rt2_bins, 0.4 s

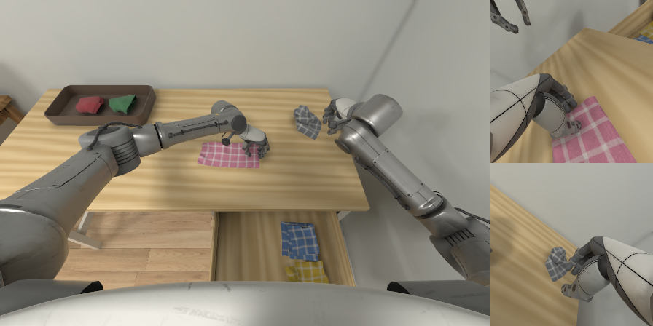R 626 -288 1003, 18 0 -98, 98 0 18, 28, tips 15 29 134, 25 73 135, 7 73 136, -11 73 132. L 627 -41 836, 0 1 -100, 0 100 1, 26, tips 15 -29 134, 25 -74 136, 7 -71 135, -11 -69 131. Base. Head 0 56. Camera 126 -2 1519, 56 0 -83, 0 -100 0

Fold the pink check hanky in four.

0 128 128 128 128 128 128 187 128 128 128 128 128 128 128 128 128 128 128 128 128 131 128 128 128 128 220 128 125 128 127 132 128 128 133 128 128 134 128 128 128 128 128 128
